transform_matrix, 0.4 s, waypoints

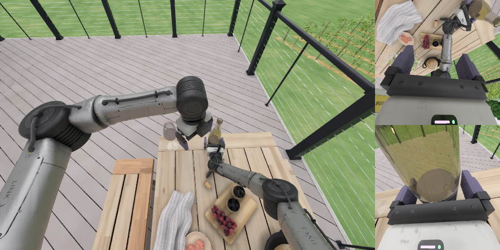R 673 -133 874, 99 2 -15, 2 -100 0, 94. L 480 -7 1238, 0 -10 -99, 70 -72 7, 94. Base. Head 4 54. Camera 233 5 1641, 58 4 -81, 6 -100 0
right matrix: 0.149 0.021 0.989 0.673 0.006 -1.000 0.021 -0.133 0.989 0.002 -0.149 0.874; gripper: 0.094
left matrix: 0.719 0.695 -0.001 0.480 0.691 -0.715 -0.104 -0.007 -0.073 0.074 -0.995 1.238; gripper: 0.094
base: 0.000 0.000 0.000
head: 0.062 0.948

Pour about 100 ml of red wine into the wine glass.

right matrix: 0.149 0.022 0.989 0.673 0.006 -1.000 0.021 -0.133 0.989 0.003 -0.149 0.874; gripper: 0.054
head: 0.060 0.949
